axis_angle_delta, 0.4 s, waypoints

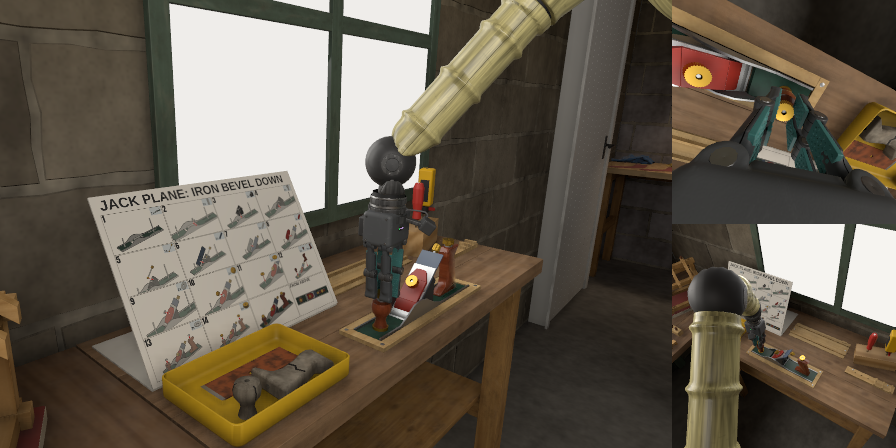R 828 -183 87, 0 1 -100, 39 92 1, 19. Base. Camera 773 658 426, 17 -95 -26, -98 -18 3

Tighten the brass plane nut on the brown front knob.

position: 0.0 0.0 0.0; rotation: -0.01 0.01 -1.00 52.3; gripper: 0.9
base: 0.0 0.0 0.0
